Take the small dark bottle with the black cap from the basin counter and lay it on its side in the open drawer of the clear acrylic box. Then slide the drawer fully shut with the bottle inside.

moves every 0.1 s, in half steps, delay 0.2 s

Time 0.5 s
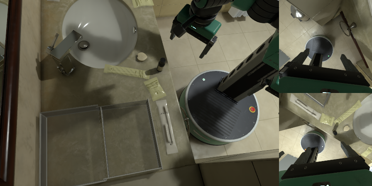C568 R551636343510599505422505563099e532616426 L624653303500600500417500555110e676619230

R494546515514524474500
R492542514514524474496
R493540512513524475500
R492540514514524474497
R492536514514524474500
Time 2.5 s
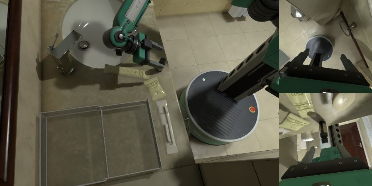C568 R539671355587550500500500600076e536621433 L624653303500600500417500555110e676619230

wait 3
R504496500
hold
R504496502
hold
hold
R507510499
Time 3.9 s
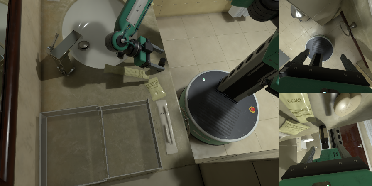C568 R541679355587550500499500600076e536622433 L624653303500600500417500555110e676619230

R507528499
R504516500
R504506500
hold
hold
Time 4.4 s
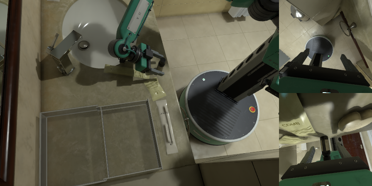C568 R542686355587550500500500600076e535624431 L624653303500600500417500555110e676619230

R502498501500500500460
R502498501500500500460
R502498501500500500460
R502496501500500500460
R504496502500500500472
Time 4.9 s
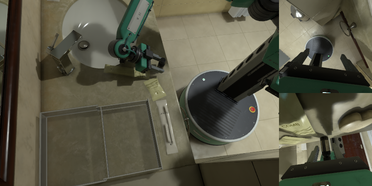C568 R542687355587550500500500600028e535624431 L624653303500600500417500555110e676619230

hold
R503498499
hold
hold
hold
R501482498501500503500
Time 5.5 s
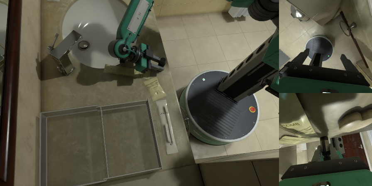C568 R542686355587550500500500600027e535624431 L624653303500600500417500555110e676619230

R499466493501500507500
R495450484497498519500
R490440472495496529500
R483440456494496536500
R478448445493494537500
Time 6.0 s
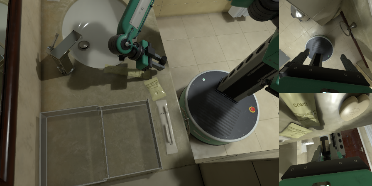C568 R541677351579561501498501600027e536621433 L624653303500600500417500555110e676619230

R474462434493494537500e477500458
R471474427493496537500
R471484423493494537500
R469494422495494538500
R469498419495496538500
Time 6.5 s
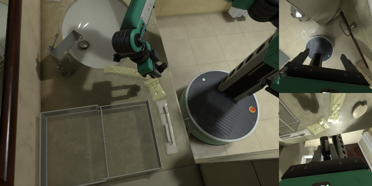C568 R533668333553585500491505599027e531622422 L624653303500600500417500555110e676619230

R469500419492496539500
R468502421492494539500e483500431
R468500421494494540500e485496435
R469500419494494540500
R468500421495494538500
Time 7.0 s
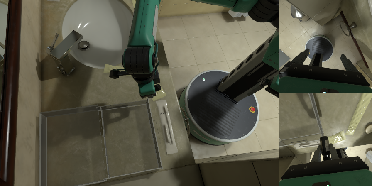C568 R523668310520598497484506598027e526622404 L624653303500600500417500555110e676619230

R468502421493496537500
R468508421492496539500
R468520426494494540500
R471532432494494540500
R475548441492494539500
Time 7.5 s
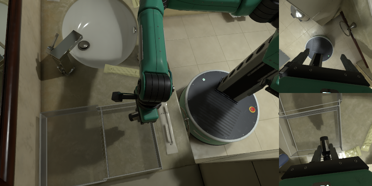C568 R513672286480598491476504597027e524623386 L624653303500600500417500555110e676619230

R479560455493494537500
R486564472495494534500
R492558485496496528500
R497544494498498517500
R500530500
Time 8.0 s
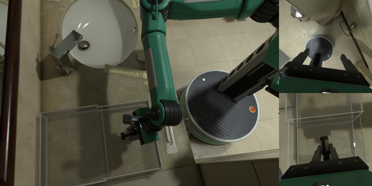C568 R508686277454588486471501596027e525629378 L624653303500600500417500555110e676619230

R502514501
hold
hold
hold
R502502501
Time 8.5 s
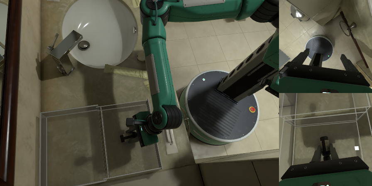C568 R508690277452587485471501596027e525631377 L624653303500600500417500555110e676619230

R502506501
R502506501
R504504502
R504506502
R502496501
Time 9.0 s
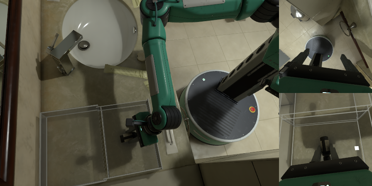C568 R508692277452587485471501596027e525632377 L624653303500600500417500555110e676619230

R502496501
hold
hold
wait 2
R504496502500500500529
hold
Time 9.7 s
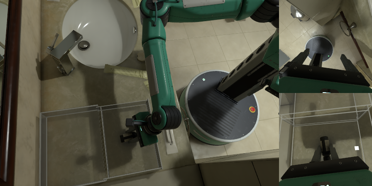C568 R508692277452587485471500596027e525632377 L624653303500600500417500555110e676619230

R503498499499500502500
R503498499
hold
R505482503
R510462503500500500466
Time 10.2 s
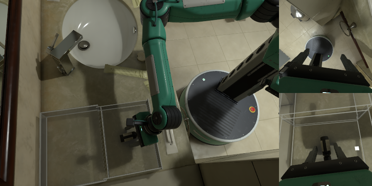C568 R508692277452586485471501596056e525632377 L624653303500600500417500555110e676619230

R527438505
R548422508500500500460
R573430512500500500464
R592454518
R605478520
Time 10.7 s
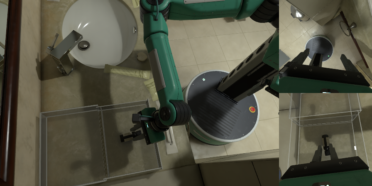C568 R515678278452586484471501596006e524627378 L624653303500600500417500555110e676619230

R608498520
R587530515
R556564510
R527566505
R508548502
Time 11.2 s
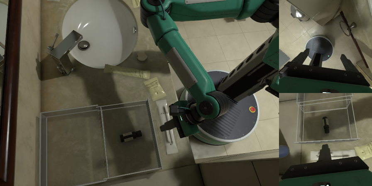C568 R540678283452586485471501596000e525630374 L624653303500600500417500555110e676619230

R502524501
hold
hold
hold
R494498499
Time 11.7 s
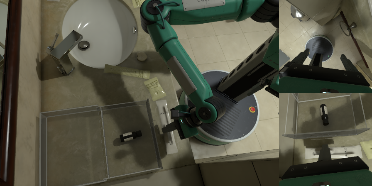C568 R542687283452587485471501596000e526633374 L624653303500600500417500555110e676619230

R483498498
R475496496
R469496494
R458498493
R448498490
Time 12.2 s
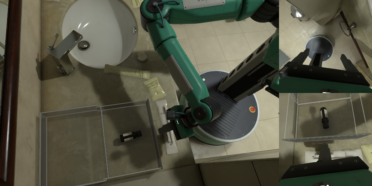C568 R536687282452587485471501596000e525632376 L624653303500600500417500555110e676619230

R435496490
R425496487
R419496486
R421496487
R421496487
